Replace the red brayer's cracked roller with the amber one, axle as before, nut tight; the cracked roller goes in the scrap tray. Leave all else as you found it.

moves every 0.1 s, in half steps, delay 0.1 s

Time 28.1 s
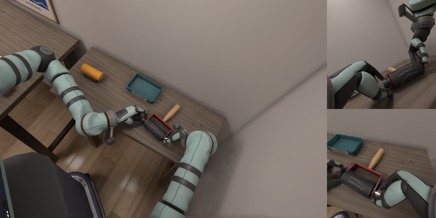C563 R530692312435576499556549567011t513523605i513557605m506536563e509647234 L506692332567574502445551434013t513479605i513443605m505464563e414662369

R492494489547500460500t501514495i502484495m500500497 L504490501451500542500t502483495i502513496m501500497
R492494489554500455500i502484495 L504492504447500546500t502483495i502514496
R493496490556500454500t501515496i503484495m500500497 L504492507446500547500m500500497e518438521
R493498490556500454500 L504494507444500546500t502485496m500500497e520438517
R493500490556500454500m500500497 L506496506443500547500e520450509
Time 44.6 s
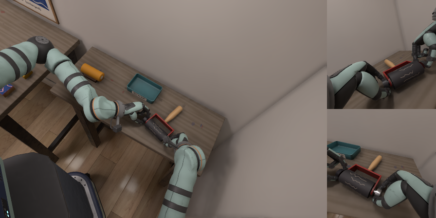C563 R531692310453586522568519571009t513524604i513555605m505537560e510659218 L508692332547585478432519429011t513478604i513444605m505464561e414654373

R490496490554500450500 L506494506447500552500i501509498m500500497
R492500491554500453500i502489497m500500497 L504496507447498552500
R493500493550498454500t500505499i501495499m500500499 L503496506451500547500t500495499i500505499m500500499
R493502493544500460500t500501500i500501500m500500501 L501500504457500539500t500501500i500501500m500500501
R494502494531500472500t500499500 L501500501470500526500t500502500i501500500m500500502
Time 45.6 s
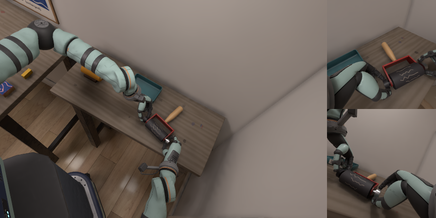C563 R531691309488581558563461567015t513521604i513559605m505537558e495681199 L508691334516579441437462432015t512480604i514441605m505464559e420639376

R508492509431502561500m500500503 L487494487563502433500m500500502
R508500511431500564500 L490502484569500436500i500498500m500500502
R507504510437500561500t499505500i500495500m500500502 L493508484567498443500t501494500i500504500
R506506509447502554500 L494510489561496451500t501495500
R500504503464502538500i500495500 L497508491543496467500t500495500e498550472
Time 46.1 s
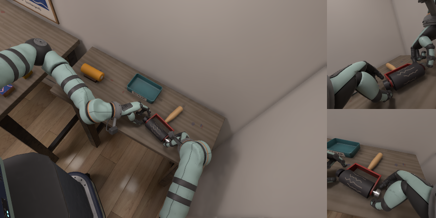C563 R532692311439579507562543566017t513518604i513561605m505537562e510656223 L507691332562578490437542435018t513482604i513438605m505464562e411657373

R497502497484500515500t500504500i500495500 L497504494520498483500t500496500i500504500e504518487
Rt500498500i500495500 Li500504500
R499498496i500495500 Lt500497500i500504500
Rt501500500i500498500 Lt500497500i500505500
R497496497509500492500t501505499i501496498 L500496500491500508500t500499500i500502500
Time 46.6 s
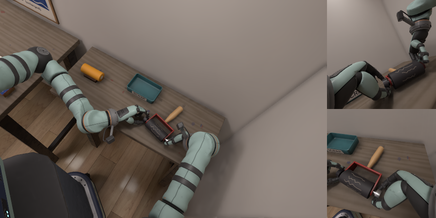C563 R532692311430571498556557560013t512519604i513555606m505537562e509648235 L507692332571571502444558441012t513478604i513443606m505464562e411663369

R494494494523500478500t501510498i501492497m500500498 L501494501476498524500t500495499i500506498m500499499
R492492491537500464500t501512498i502490497m500500497e501566415 L504492501464498538500t500491498i501510497m500500497
R492492489547500457500 L504492501454500545500t500490497e522444523
R492494489553500454500m500500497 L504492501450500549500t501489497i502510497m500500497e525434523
R490496490553498451500i501490497m500500497 L506494506448500550500m500500497e527436519
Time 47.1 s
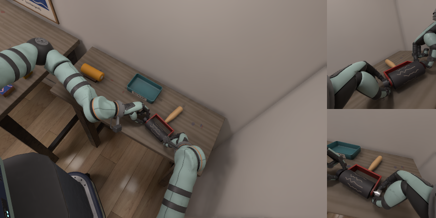C563 R531692310453586522568518571010t513522604i514554605m506537559e509660218 L508692332547585478433519428010t513477604i513445605m505464559e413656372

R492498491554498450500 L506494506447500552500
R492502491554500450500m500500497 L504496507447500552500m500500497
R492502491550500454500t500505499i501495499m500500499 L504498504450500546500t500495499i500505499m500500499
R493502493543500461500t500501500i501500500m500500501 L503500503457500539500t499500500i499500500m500500501
R496502496531500472500t500499500i500501500 L501500501470500526500t500501500i500499500
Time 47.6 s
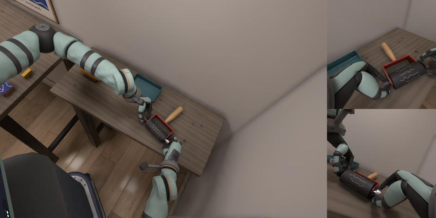C563 R531692310491578563560454565011t513522605i513554605m506537556e495680200 L508692333509577437439455435010t512477604i513444605m505464556e420642375

R497502497516500487500t500498500i500502500 L499500501486500514500t500502500i500499500
R499496499493500507500t500498500i500502500m500500501 L496494499507500496500t501502500i501498500m500500501
R503488497470500529500t500497500i500503500 L494488497530500474500t500503500i500498500
R507484499453502546500t500495500i500506500m500500502 L490484496549502455500t500506500i500494500m500500502
R510486504440502556500m500500503 L487486490560502441500m500500503
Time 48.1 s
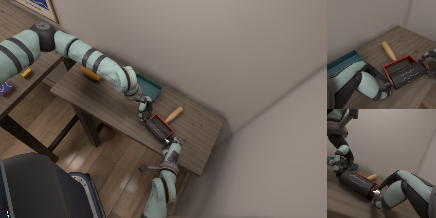C563 R531691309487580559563461567015t513519605i513558605m506537558e494681199 L508691334513580442437461433015t512480604i513441605m505464558e421641375

R510492507433502563500m500500504 L489494486565502437500m500500504
R510498510431502564500i499502500 L492502486566502436500
R507502510437502559500t500507500i499495500 L493508487560502439500t501494500i500505500
R501504507447502552500t500507500i500495500 L496510490553500446500i500505500
R499502501463500536500i500495500 L497508491537500461500e489548477
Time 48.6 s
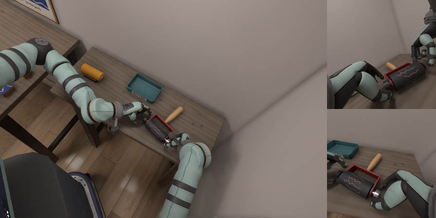C563 R532692310439579510564541565017t513518605i512560605m506537562e510657222 L508691332560580490436540435018t512482604i513439605m505464562e413656373

R499500499481500515500t500505500i500495500 L497504494517500480500t500496500i500505500
R500500497494500503500t500500499i500495500 L499502499506500494500t500502500
R499500496499500501500t500499500i500495500 L499500499504500499500t500502500i500505500
R499498496506500494500t500503499i500498499 L500498500494500506500i500505500
R497496494520500480500t500508498i501495498m500500499 L501496501480500520500t500499500i500501500
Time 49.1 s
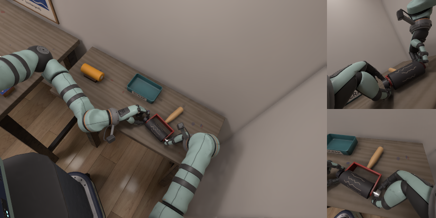C563 R532692311430572500558556559012t513521605i513555606m506537562e509648234 L508692332569572500442556441014t513480604i513444606m505464562e411662369

R494494491533500468500t501513497i502492497m500500497 L501494501468500531500t500494499i500504498e515464516
R493494490542500460500t501513497i502491498 L504492501460500539500t501490498i501508497m500500498
R492494491544500457500m500500497 L504492504457500545500t501488498i501510497m500500497
R492496491546500455500i501490497m500500497 L503492506456500546500
R492498491543500458500 L503494506457500542500m500500497e522442514
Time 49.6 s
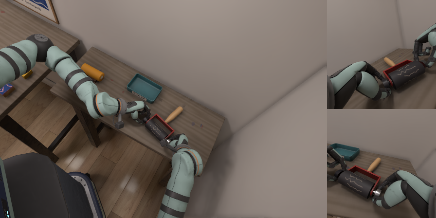C563 R531692310457586527570512571009t513524604i514555605m506537559e509662215 L508692333543586473431512429011t513479604i513446605m505464560e414653374

R493500493537500464500m500500497 L501496507464500535500t501490497m500500497
R496500496526498475500 L500498506476500524500
R497500497514500489500 L499498501489500511500i502510497m500500497
Rm500500498
R499498499500500500500
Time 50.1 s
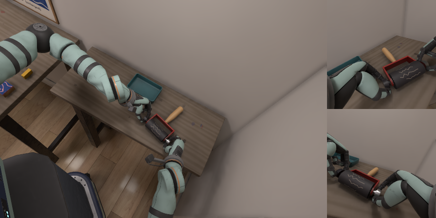C563 R531692310478585548569479569009t513523604i513554605m506537555e501674204 L508692333523585452432479430011t513478604i513446605m505464556e418643376

Li501510497m500499498
Rm500501499
hold
hold
L499494499
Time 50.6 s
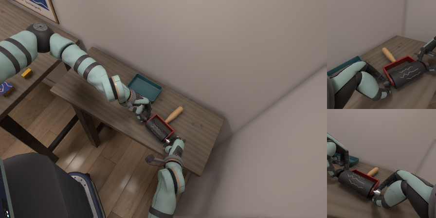C563 R531692310477585548569479570010t513523604i513554605m506538553e501674204 L508692333523585452432479430011t513478604i513446605m505463554e418643376

hold
hold
hold
L491496503506500494500
L486496505511500489500
L481496510514500486500
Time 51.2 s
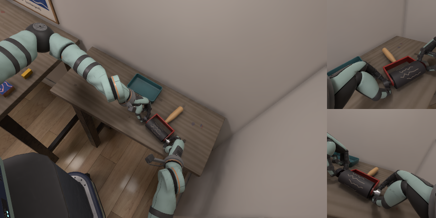C563 R531692310477585548569479570010t513523604i513554605m506538553e501674204 L508692334524585454431481430011t513478604i513446605m505463553e417643376

L479498512517500483500
L479502515514500486500
L481504515509500492500
L489506508504500496500
R499500499499500501500 L496506501t500492498i501507498m500500499
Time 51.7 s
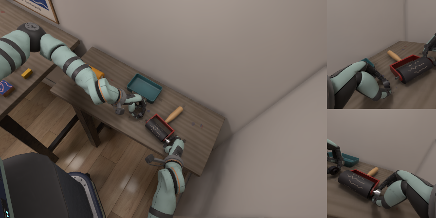C563 R531692310477585548569479570010t513523604i513554605m506538553e501674204 L503692338535587464430499428011t513478604i513446605m505463553e409645378

R499500499497500503500 Lt500497500i500503500m500500499
R500498500494500506500 L499500499499500501500t500501500i500499500m500500501
R500498500493500507500 L499498499500500500500t500501500i500499500m500500501
R500498500493500507500 Lt500502500i500498500
R500498500493500507500 L497492500t500502500i500498500
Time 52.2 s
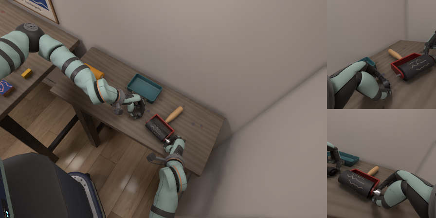C563 R531692310474586544569484570010t513523604i513554605m506538553e503672205 L502694338535587465430499428014t513480604i513445605m505463554e409646378

R500498500493500507500 L496486501
R499498499493500507500 L493480504t500507500i500492500m500501502
R497498500493500507500 L491470506t500512500i500486500m500500505
R500498500493500507500 L493450504t500515500i500483500m500500505
R500498500493500507500 L496434501m500500505
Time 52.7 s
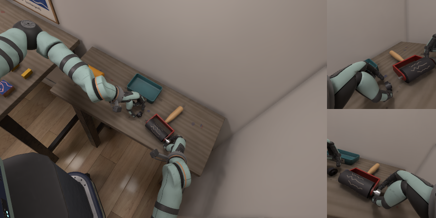C563 R531692310468587539570494571010t513523604i513554605m506538553e505669207 L501690340535587465430499428023t512486604i513437605m505463556e407643379

R499498499494500506500 L497438500m500500504e503458509
L499452499
L499472499m500500502
hold
hold
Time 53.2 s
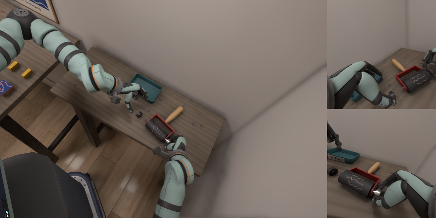C563 R531692310465587535570499571010t513523604i513554605m506538553e506668209 L501677340535587465430499428041t512497604i513425605m505463562e407634381

hold
Li500499500m500500501
Lt500503500i501495500m499499510
Lt500508500i503491500m499490528
Lt500511499i504488499m498465539
Lt500510499i504491499m499454533
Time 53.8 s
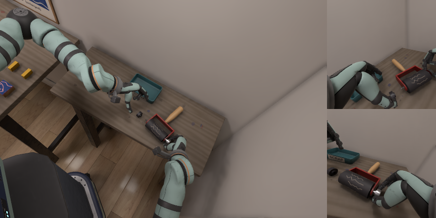C563 R531692310465587535570499571010t513523604i513554605m506538553e506668209 L501677340535587465430499428051t512502604i515418605m504460581e407634381

Lm499457516
Lm500475503
Lm500489499
hold
L503498494503500500500m500498500
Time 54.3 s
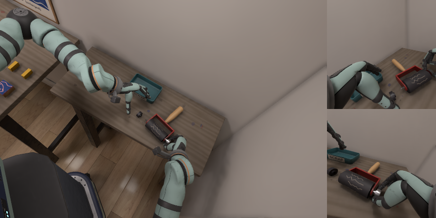C563 R531692310465587535570499571010t513523604i513554605m506538553e506668209 L501677340535587465430499428081t512510603i518411604m503412605e407634381

L509498489506500500500
L517498480510498502500t500495501i500505501m500506500
L526500469517498503500t500489501i500511501m500512500
L533500462521498502500t500487501i500512501
L534500461521498502500t500487500i500511500m500512500
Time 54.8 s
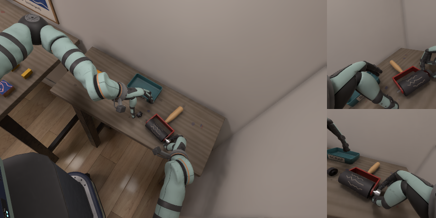C563 R531692310465587535570499571010t513523604i513554605m506538553e506668209 L505678336534590474431506428072t512503604i518419606m504419605e415637378

L534500461521498502500t500497500i500501500m500501500
L533502459521498502500t500493500i500504500m500503500
L533502459523498503500t500497500m500504500
L534500461523498503500t500496500i500501500m500502500
L530506465518498502500t501493500i500503500m500503500e553506460
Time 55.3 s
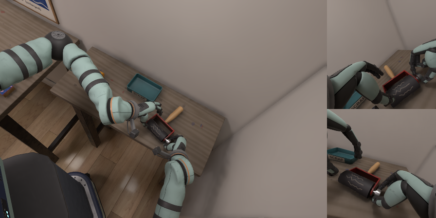C563 R531692310465587535570499571010t513523604i513554605m506538553e506668209 L515679326532595494432519429053t512493605i518427606m504426605e433642369

L522516473514498500500t501500500i500499500m500501500e536508468
L512524483508500500500t500496500i500503500m500502500
L502532493t500503500i500501500
L499536499t500501500i500499500m500500499
L499534501t500497500i500501500m500502500
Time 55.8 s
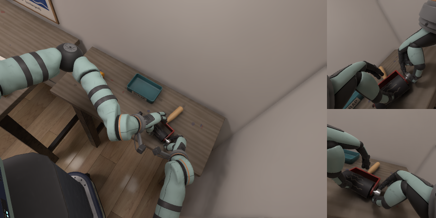C563 R531692310465587535570499571010t513523604i513554605m506538553e506667209 L520686321531595503432524431049t513490605i518429606m504428605e442645361

L497526500t499500500
L499516499t500498500i500501500m500501500
L499508499t500494500i500504500m500503500
Lt500496500m500505500
Lt500496500i500504500
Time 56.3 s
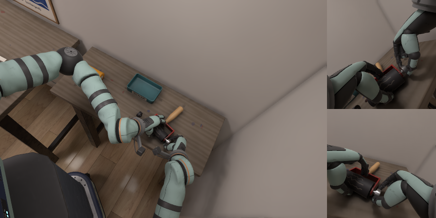C563 R531692310465587535570499571010t513523604i513554605m506538553e506668209 L520692321531595503432524431044t513487605i518431606m504431605e441649360

Lt500502500i500505500m500505500
Li500505500m500505500
Li500505500m500505500
Li500506500m500505500
Li500506500m500499500
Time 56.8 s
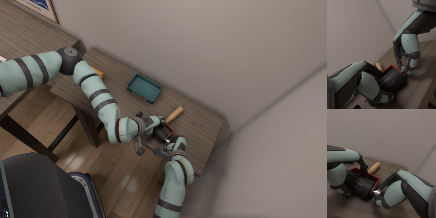C563 R531692310465587535570499571010t513523604i513554605m506538553e506667209 L520692321531595503432524431039t513489605i517437606m504438605e441649360

Lt500498500i500502500m500501500
Lt500493499i500503499m500502499
Lt500489498i500506498m500504499
Lt500488498i500508498m500504499
hold
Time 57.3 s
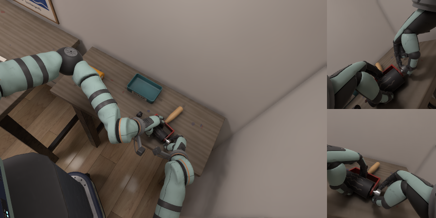C563 R531692310465587535570499571010t513523604i513554605m506538553e506668209 L520692321531595502432524431036t513487604i518439605m504439605e441649360

Lt501488499m500505499
hold
hold
R500498497
R507498490
R517498480e500502494
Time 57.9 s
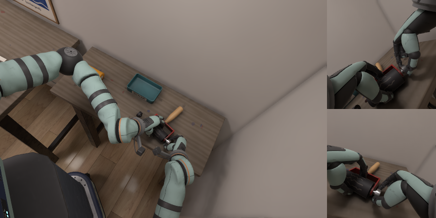C563 R532692310465587535570499571010t513523604i513554605m506538553e506667209 L520692321531595502432524431035t513487605i518439605m504439605e441649360

R527498471
R534498464
R537498461
R539498460
R539498460 L497498500
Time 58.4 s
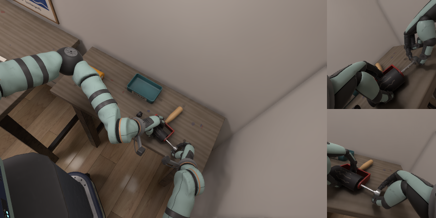C563 R539692302465587535570499571010t513523604i513554605m506538553e507667204 L520692321531595502432524431035t513487605i518439605m504439605e441649360

R537498461
R533496465
R526496472
R517496480
R509496489 Lt499488498i500508498
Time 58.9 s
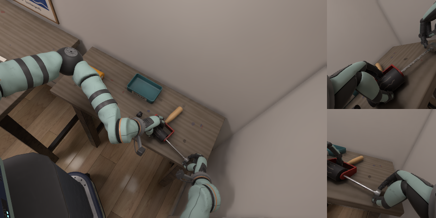C563 R549692292465587535570499571010t513523604i513554605m506538553e508665199 L520692321531595503432524431035t514487605i518439605m504439605e441649360

R503496494
hold
hold
hold
hold
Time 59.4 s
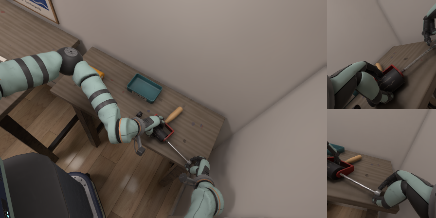C563 R551692291465587535570499571010t513523604i513554605m506538553e509664198 L520692321531595503432524431035t512487605i518440605m504439605e441649360

R496494501
hold
hold
hold
L499492499
L499488499
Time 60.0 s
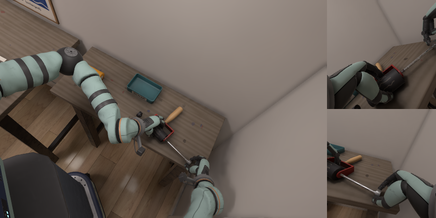C563 R551692291465587535570499571010t513523604i513554605m506538553e509664198 L520692321531595503432524431035t512487605i518440605m504439605e441649360

R497496500 L499480499e507486502
L499470499
L497460500t502488499i499507499
L497454500
R497496500 L496460504
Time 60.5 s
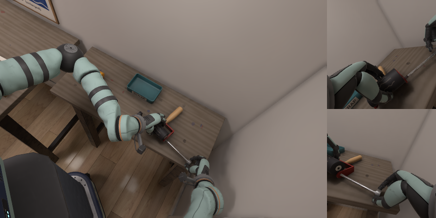C563 R551692291465587535570499571010t513523604i513554605m506538553e509664198 L520685321531595502432524431035t512488605i518440605m504439605e442646361

Rt502511497 L494470514500498500500
R496496501 L487472541499492501500
R494496503 L478470566496488504500e466472536
R493496504 L472472586493486504500e453468543
R494496503 L469478597493486504500e444470543
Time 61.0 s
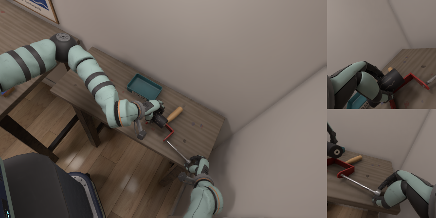C563 R550692292465587535570499571010t513523604i513554605m506538553e509664198 L517677332529596502436521426035t513488605i517440605m504440605e437640366

L467490601494484506500e441478540
L469500600494484506500e443484533
L472510597493484504500e446488528
L473512593493486504500
L476510570496488504500
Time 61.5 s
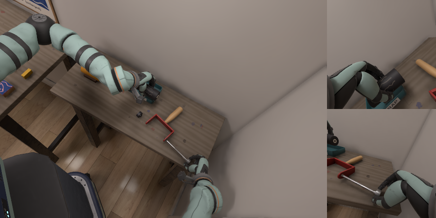C563 R550692292465587535570499571010t513523604i513554605m506538553e509664199 L509678360525597499447513416035t513488605i517440605m504440605e421634377

L484504546499492501500
L491502523
hold
hold
hold
hold
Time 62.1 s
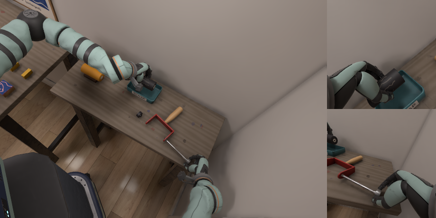C563 R550692292465587535570499571010t513523604i513554605m506538553e509665199 L506679369524597499451511414035t513488605i517440605m504440605e415633379

Lt500488498
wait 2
L497502497
L499512496500498500500
L499526496
L499536496
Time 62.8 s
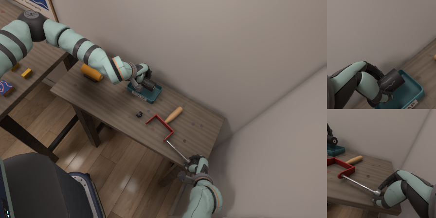C563 R550692292465587535570499571010t513523604i513554605m506538553e509665199 L506681368524597499451511414035t513487605i517440605m504440605e415634379

L497536497
L499530499
L499518499
L499508499t500491499i500506499m500503499
L499502499499500501500t500497500i500502500m500501500
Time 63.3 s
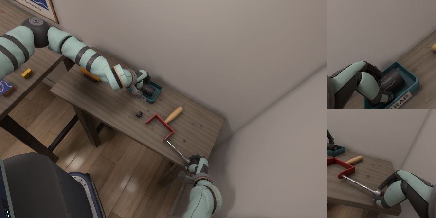C563 R550692292465587535570499571010t513523604i513554605m506538553e509665199 L506690368524597499451511413035t513487605i517440605m504440605e416639378

L497498497t500501500i500499500m500499500
Lt500501500i500499500m500499500
L499498499501500499500t500502500i500498500m500498500
Lt500502500i500498500m500497500
Lt500505500i500494500m500493500
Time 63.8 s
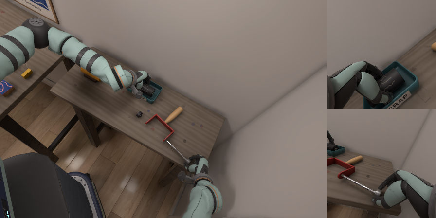C563 R550692292465587535570499571010t513523604i513554605m506538553e509665199 L506691368523597499451511413039t513489605i518438606m503438605e416640377

Li500494500m500493500
Lm500493500
Lt500505499m500493500
Lt500505499m500494500
L499494499m500494500
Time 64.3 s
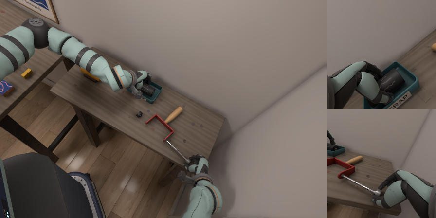C563 R550692292465587535570499571010t513523604i513554605m506538553e509665199 L506691368524597499451511413045t513490605i518431606m504433605e416640377

L499484499t500506500
L496468499t500506500
L492452500m500499501
L476446504t500504500i500495500m500498500e487464510
L455450511t500501500
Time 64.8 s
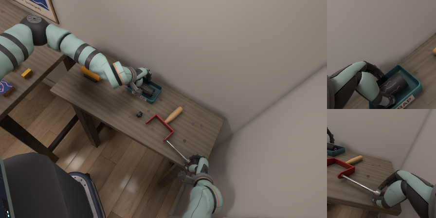C563 R550692292465587535570499571010t513523604i513554605m506538553e509665199 L505685368524597499451511413053t513495604i518431606m504427605e415637378

L432458516499500501500t500499500m500499500
L413466520499498501500
L402474523499498501500
L398484524
L399494525
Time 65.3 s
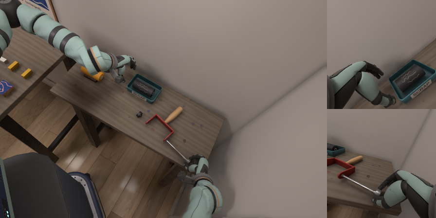C563 R550692292465587535570499571010t513523604i513554605m506538553e509664199 L486675373524597499452510413056t513495604i518427606m504426605e396624383

L399504525499498501500
L401512524
L405514523
L422512517500500503500
L446508511
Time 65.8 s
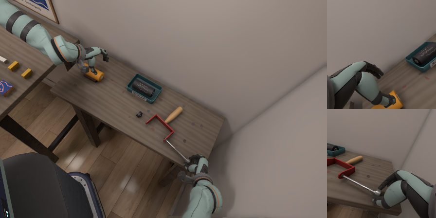C563 R550692292465587535570499571010t513523604i513554605m506538553e509664199 L459677380524597498453510412056t513495604i518427606m504426605e371607378

L470504507499498501500
hold
hold
hold
hold
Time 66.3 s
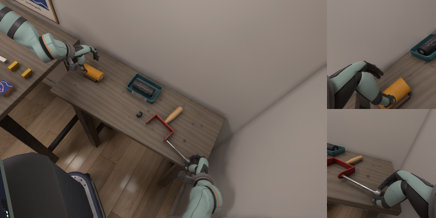C563 R550692292465587535570499571010t513523604i513554605m506538553e509664199 L452679382522597498453509412056t513495604i518427606m504426605e367601375

L497504497
L497514497t500496500i500501500m500503500
L497524497i500504500m500504500
L497534497
L499536499t500496500i500501500m500501500
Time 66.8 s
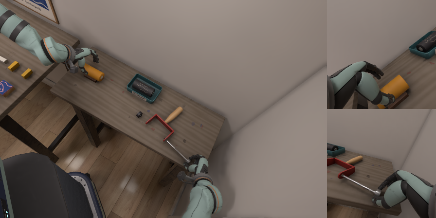C563 R550692292465587535570499571010t513523604i513554605m506538553e509664199 L452683381522597497453508412051t513492604i518429606m504429605e368603376

L499532499t500492500i500503500m500502500
L497522497t500499500i500501500m500501500
L497514497t500499500i500502500m500503500
L499506499t500496500i500505500m500505500
L500500497499500501500t500496500m500505500
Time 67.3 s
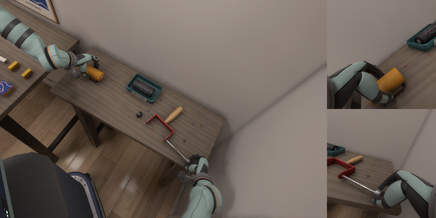C563 R550692292465587535570499571010t513523604i513554605m506538553e509664199 L451691381522597498453509412044t513488604i518431606m504432606e370609378

Lt500496500i500505500m500505500
L499496499503500500500t500502500i500506500m500505500
Lt500502500i500506500m500501500
Lt500498500i500502500
Lt500492499i500504499m500502499
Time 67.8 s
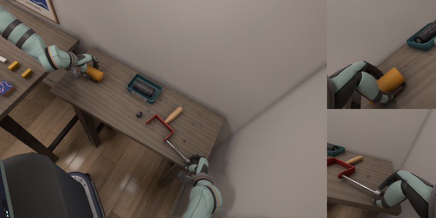C563 R550692292465587535570499571010t513523604i513554605m506538553e509664199 L452691382522598498453509412038t513488604i518438606m504437606e370610378

Lt501488498i500507498m500504498
Li500508498m500504499
L499486499t501489498i500509498m500505499
L500476497
L503462492
